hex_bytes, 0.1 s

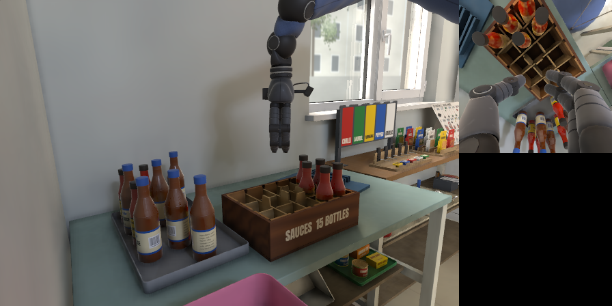R 138 139 764, -2 100 -1, -21 -1 -98, 37, tips 0 -31 176, 15 29 178, -15 29 178. Base. Camera 387, -1 21 98, 100 4 0

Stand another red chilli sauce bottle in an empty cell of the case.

6F58867F37F08137B3C1C800800800800800800800800800800800800
